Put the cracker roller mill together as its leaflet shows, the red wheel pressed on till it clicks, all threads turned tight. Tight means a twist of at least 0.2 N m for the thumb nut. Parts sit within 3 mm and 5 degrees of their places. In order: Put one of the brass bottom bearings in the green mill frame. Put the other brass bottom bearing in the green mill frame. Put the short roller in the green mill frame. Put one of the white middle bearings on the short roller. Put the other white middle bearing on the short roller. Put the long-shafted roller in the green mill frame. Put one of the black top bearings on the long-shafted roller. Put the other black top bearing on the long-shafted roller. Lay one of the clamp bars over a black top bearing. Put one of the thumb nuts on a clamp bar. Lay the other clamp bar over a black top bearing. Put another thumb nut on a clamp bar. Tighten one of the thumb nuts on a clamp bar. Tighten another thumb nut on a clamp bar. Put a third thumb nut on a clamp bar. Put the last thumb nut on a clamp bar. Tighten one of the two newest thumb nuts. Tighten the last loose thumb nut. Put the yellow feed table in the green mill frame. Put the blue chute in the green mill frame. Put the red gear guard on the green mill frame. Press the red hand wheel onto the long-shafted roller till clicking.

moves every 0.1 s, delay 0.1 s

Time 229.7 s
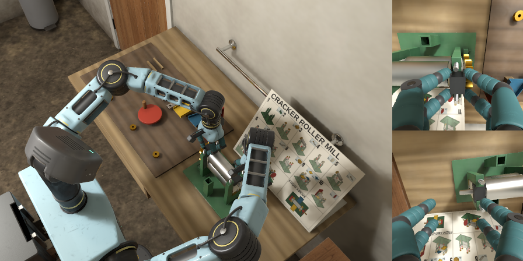C554 R544767398500600500447500585066t519459631i519541631m481540631r481460631e523703325 L513776434501600499440502580017t519516630i519483630m481484630r481517630e438714453

L500501497
L499501497t500480492i500532482m500531483r500470484
L497501497
L496501499
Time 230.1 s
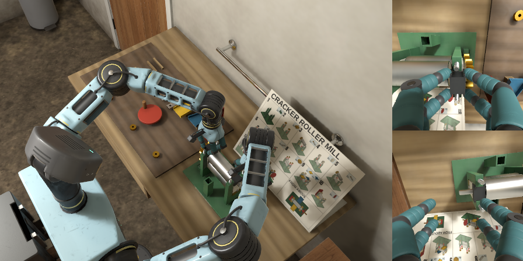C554 R544767398500600500447500585066t519459631i519541631m481540631r481460631e523703325 L513776434501600499440502580017t519516630i519483630m481484630r481517630e438714453

L496500501
Lt500481492i500530483m500529484r500471485
L497502501t500482492i500530484r500472486
L498503500
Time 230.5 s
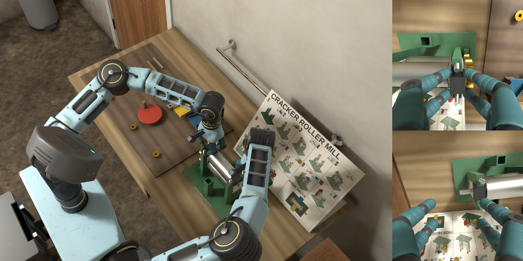C554 R545767398500600500447500585066t519459631i519541631m481540631r481460631e523703324 L513776434501600499440502580017t519516630i519483630m481484630r481517630e438713453

L499504500i500529484m500528485r500473486
hold
hold
L498500500
